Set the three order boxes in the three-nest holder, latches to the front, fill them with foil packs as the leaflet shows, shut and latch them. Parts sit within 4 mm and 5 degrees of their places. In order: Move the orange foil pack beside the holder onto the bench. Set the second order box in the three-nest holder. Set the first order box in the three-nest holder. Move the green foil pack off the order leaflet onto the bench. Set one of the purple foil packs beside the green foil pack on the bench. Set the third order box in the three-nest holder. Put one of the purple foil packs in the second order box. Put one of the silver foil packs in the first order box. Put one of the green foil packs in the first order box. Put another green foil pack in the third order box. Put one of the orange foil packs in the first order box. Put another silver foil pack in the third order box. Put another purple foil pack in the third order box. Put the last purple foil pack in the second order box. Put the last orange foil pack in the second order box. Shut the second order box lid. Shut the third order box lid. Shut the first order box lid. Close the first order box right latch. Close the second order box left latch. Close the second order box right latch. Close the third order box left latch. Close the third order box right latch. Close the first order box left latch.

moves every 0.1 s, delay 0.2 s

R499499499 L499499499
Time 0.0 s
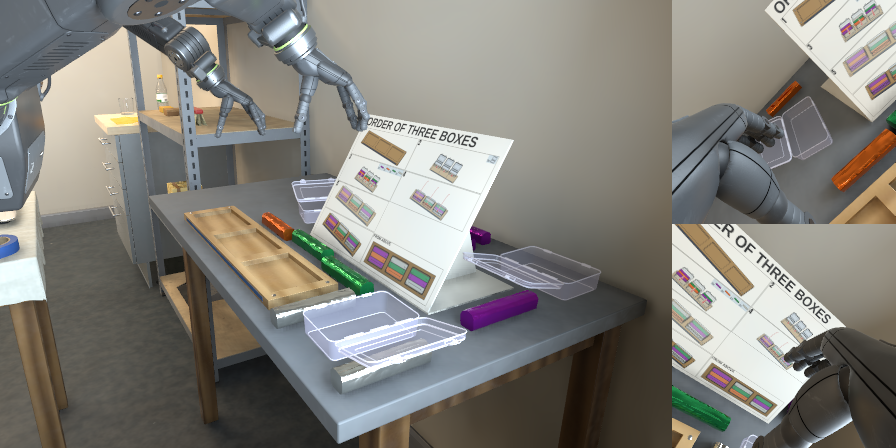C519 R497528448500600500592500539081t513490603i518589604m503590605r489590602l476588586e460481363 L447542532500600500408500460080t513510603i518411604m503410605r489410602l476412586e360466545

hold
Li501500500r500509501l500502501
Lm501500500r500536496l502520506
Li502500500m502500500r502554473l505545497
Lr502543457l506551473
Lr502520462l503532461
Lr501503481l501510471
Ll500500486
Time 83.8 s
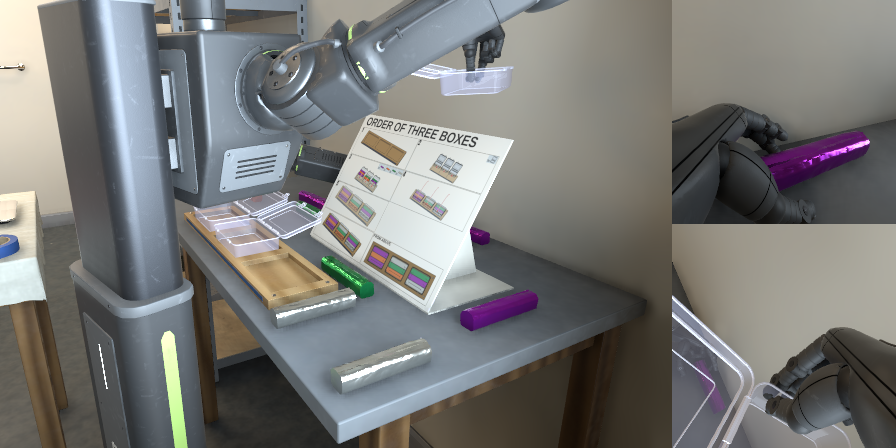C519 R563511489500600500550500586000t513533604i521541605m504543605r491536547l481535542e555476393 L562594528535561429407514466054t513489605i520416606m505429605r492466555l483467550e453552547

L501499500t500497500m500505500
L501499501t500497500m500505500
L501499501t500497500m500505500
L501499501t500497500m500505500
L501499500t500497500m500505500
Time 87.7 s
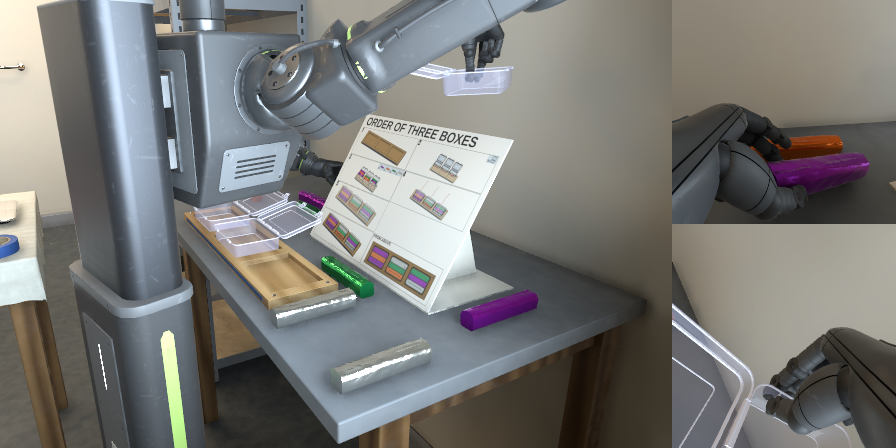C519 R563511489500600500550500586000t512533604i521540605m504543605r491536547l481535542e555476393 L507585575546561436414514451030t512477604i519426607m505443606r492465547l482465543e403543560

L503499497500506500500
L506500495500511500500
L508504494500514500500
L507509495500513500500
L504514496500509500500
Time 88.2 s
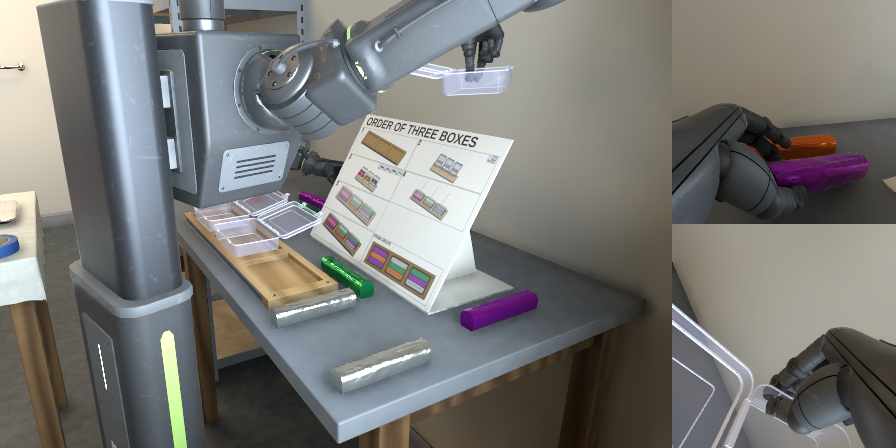C519 R563511489500600500550500586000t512533604i521540605m504543605r491536547l481535542e555476393 L508585574542561433411514457030t512477604i519426607m505443606r492465547l482465543e405543560

L502517497
Ri494484491 L500517498
L499514499
L499509499
hold
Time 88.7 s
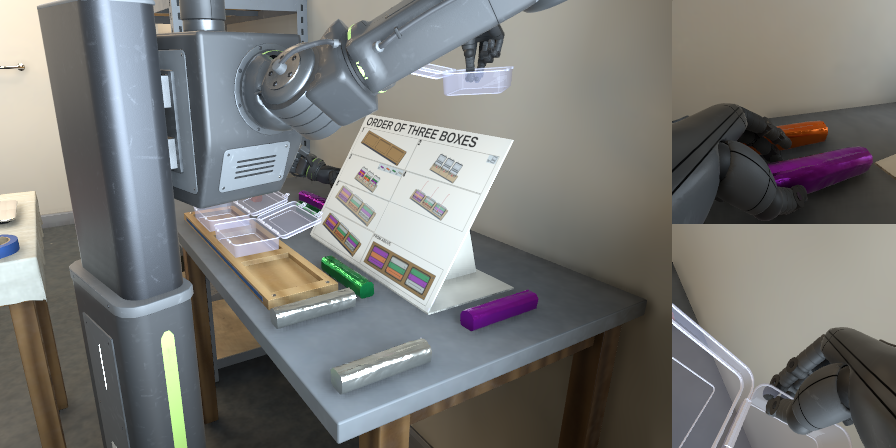C519 R563511489500600500550500586000t512533604i520541605m504543605r491536547l481535542e555476393 L510591573535561429407514466030t512477604i519426607m505443606r492465547l482465543e412547559

hold
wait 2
L500500499t500495499m500506498
Lt501500500m500501500
Lt500501500i500499500m500499500
Lt500501500m500499500
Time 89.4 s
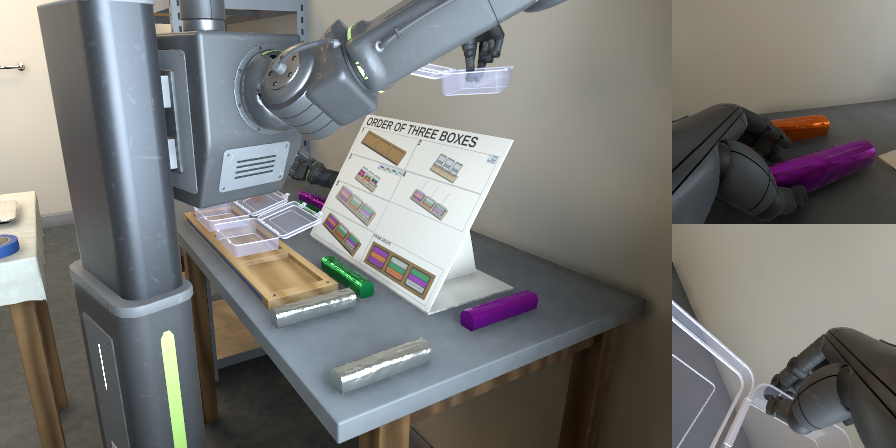C519 R563511489500600500550500586000t512533604i520541605m504543605r491536547l481535542e555476393 L510593573535561429407514466030t512477604i519426607m505443606r492465547l482465543e413549559

L499497499i500501500
L499492499i500502500
L499481499i500503500
L499472498502500501500i500504500
L498467493512497506500i500504499e481468512
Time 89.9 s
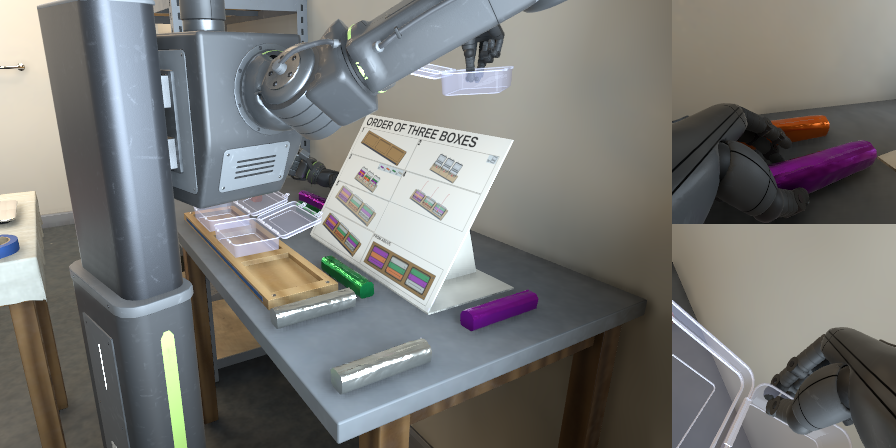C519 R563511489500600500550500586000t512533604i520541605m504543605r491536547l481535542e555476393 L510593573535561429407514466033t512480604i519426607m505441606r492465547l482465543e413548559

L497468486523494512500i500504499m500500499
L496473480531491516500t499499499i500504499
L495479476534490518500i500504499
L496484473534491520500i500504500e499449511
L497487473535490522500t500499500i500504500e513462509
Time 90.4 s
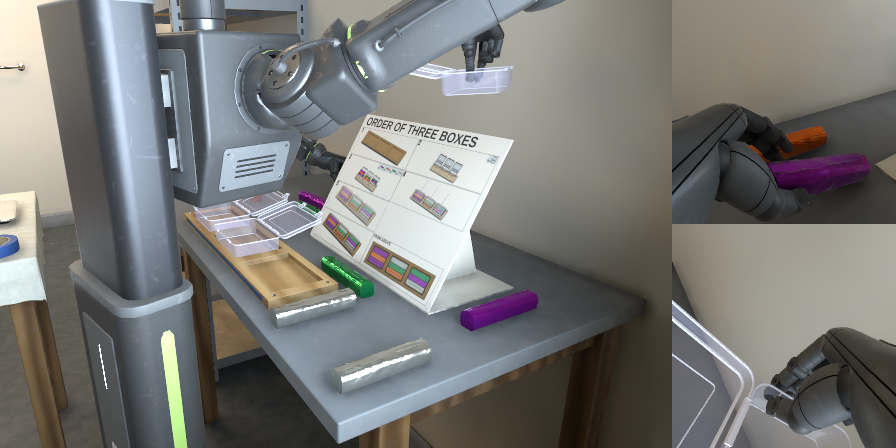C519 R563511489500600500550500586000t512533604i520541605m504543605r491536547l481535542e555476393 L509583570530577444407510463030t512480604i519432606m505441605r492465547l482465543e406535563

L498489476535489523500i500504500m500501500e524476507
L500491483530489520500i500505499
L501493489523491515500
L500496494
Li500503499
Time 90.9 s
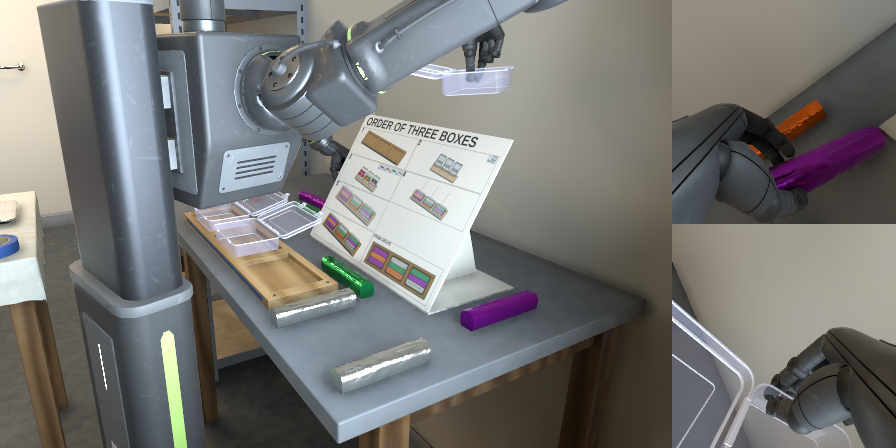C519 R563511489500600500550500586000t512533604i520541605m504543605r491536547l481535542e555476394 L507579562508599488411502455027t512480604i519438605m505441605r492465547l482465543e409521567

Lt501498500
L499500499501500501500i499503500
hold
Lt501497500i499503500
hold
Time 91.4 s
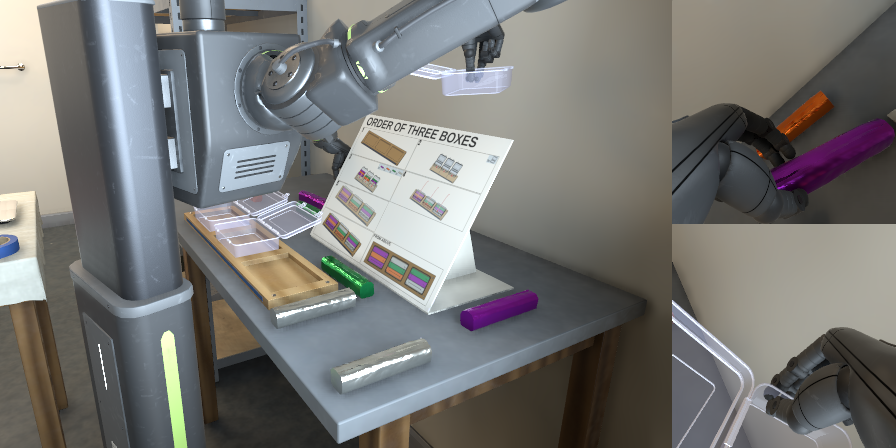C519 R563511489500600500550500586000t512533604i520541605m504543605r491536547l481535542e555476393 L507578561500600500413500450027t512480604i520440605m505441605r492465547l482465543e414520567

L499499500
Rt505527486 Li500503500
Lt501496499
hold
Li500504499
hold
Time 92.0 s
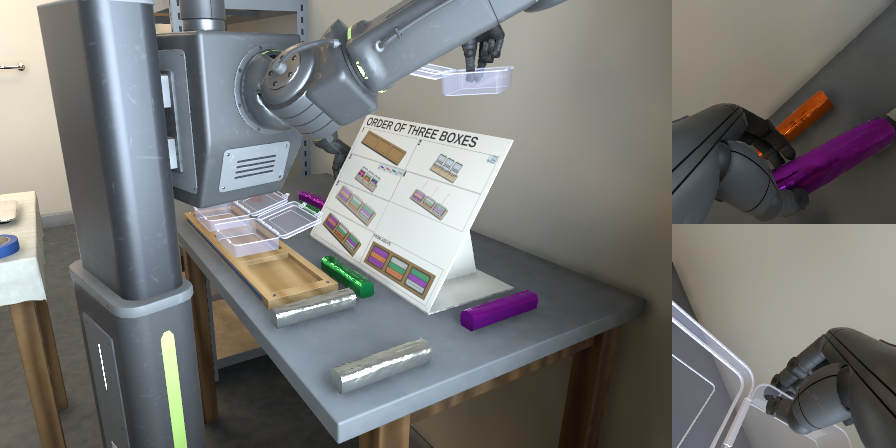C519 R563511489500600500550500586000t512532604i520541605m504543605r491536547l481535542e555476393 L507578561500600500413500451026t512480604i519440606m505441605r492465547l482465543e414520567

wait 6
Lt501496499
hold
Li500504498
hold
hold
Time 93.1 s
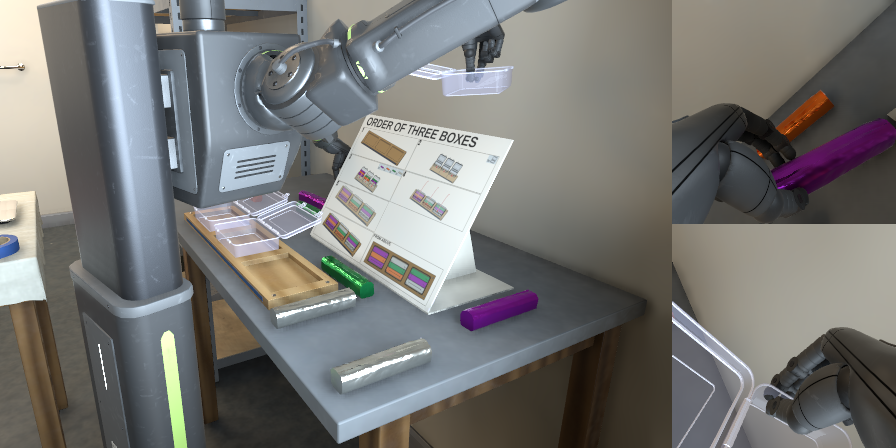C519 R563511489500600500550500586000t512532604i520541605m504543605r491536547l481535542e555476393 L507578561500600500413500451026t512479604i519441605m505441605r492465547l482465543e414520567

Lt501495499
Li499503500
hold
hold
hold
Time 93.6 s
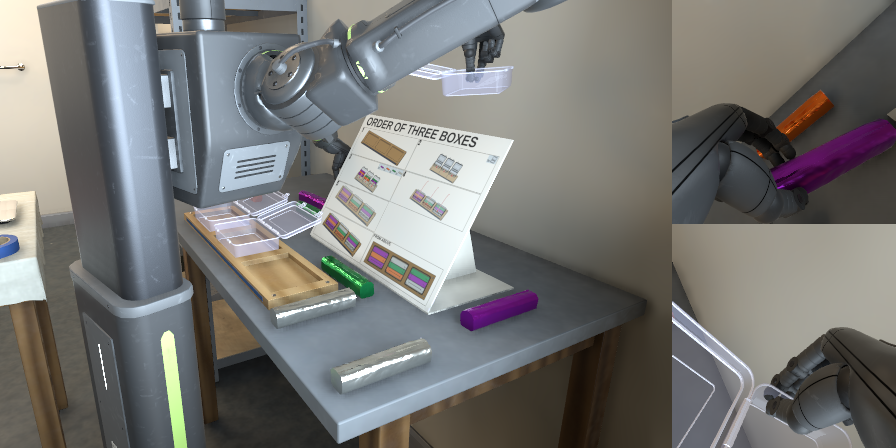C519 R563511489500600500550500586000t512532604i520541605m504543605r491536547l481535542e555476393 L507578561500600500413500451025t512479604i520441604m505441605r492465547l482465543e414520567

hold
hold
Li499504500
hold
hold
Li500505499
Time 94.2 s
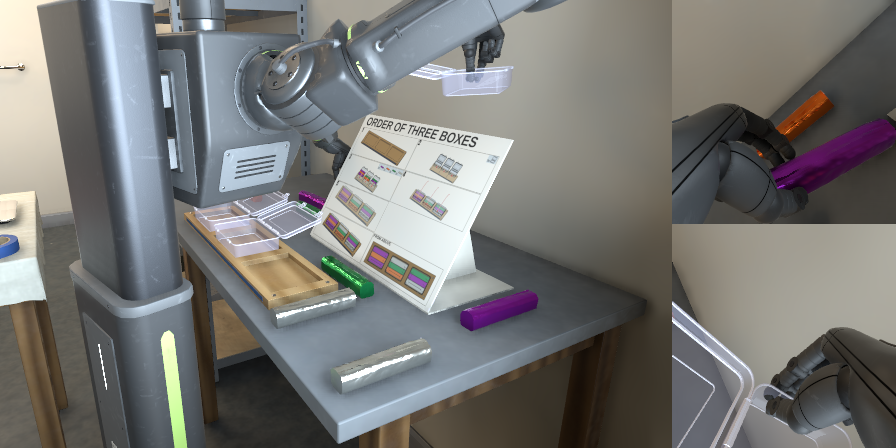C519 R563511489500600500550500586000t512532604i520541605m504543605r491536547l481535542e555476393 L507578561500600500413500451025t512479604i519440605m505441605r492465547l482465543e414520567

Lt500496500
hold
hold
hold
Lt501495499
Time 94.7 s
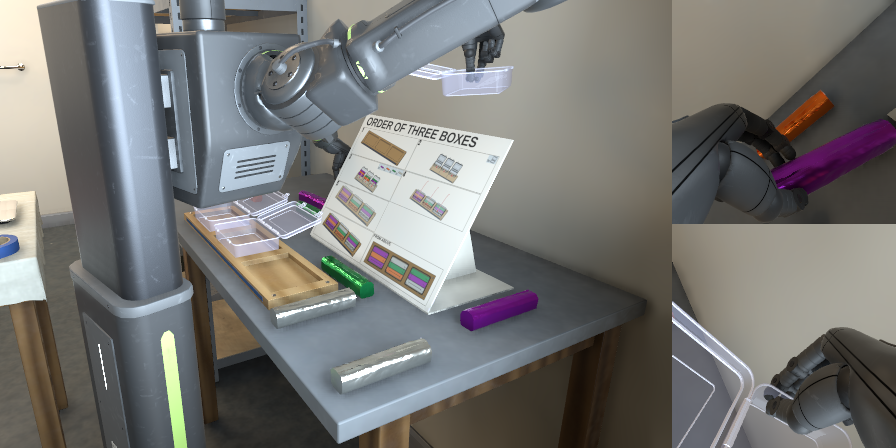C519 R563511489500600500550500586000t512532604i520541605m504543605r491536547l481535542e555476393 L507578561500600500413500451025t511479604i519441605m505441605r492465547l482465543e414520567

hold
hold
Lt501496499
hold
hold
Lt502496499
hold
Li499504498
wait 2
Rt504527486m500487492
